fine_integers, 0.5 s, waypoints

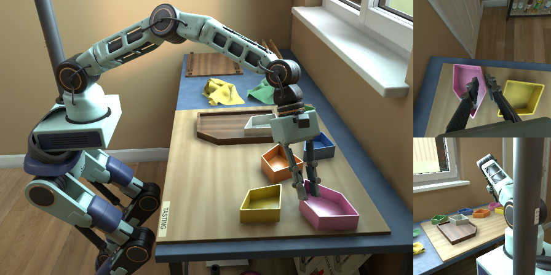R 660 -428 94, 17 -45 -88, -94 -34 0, 22. Base. Camera 435 -1119 642, -1 87 -49, 100 -2 -5
65994,-42810,9413,22907,-16099,5864,2200,0,0,0

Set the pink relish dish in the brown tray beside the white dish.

66044,-42843,5294,22760,-16126,5867,2200,-10,-4,0
